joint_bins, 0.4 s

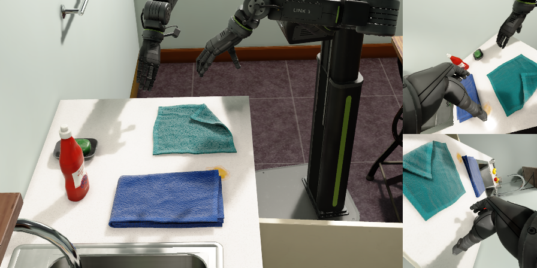R joints 94 -3 -97 64 93 -44 -31, 577 184 1036, 39 -2 -92, -2 100 -3, 81, tips 13 -10 103, 18 89 104, 3 90 105, -11 90 102, -24 88 86. L joints 39 118 -23 121 106 -60 21, 391 414 1188, 0 0 -100, -100 0 0, 81, tips 13 10 103, 18 -89 104, 3 -90 105, -11 -90 102, -24 -88 86. Torso joints 749. Camera 606 1724 1990, -10 -79 -61, -99 15 -4

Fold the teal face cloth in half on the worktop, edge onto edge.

114 129 132 117 152 120 137 255 128 128 128 128 128 128 128 128 128 128 128 128 128 128 128 128 128 128 128 128 128 128 255 128 128 128 128 128 128 128 128 128 128 128 128 128 128 128 128
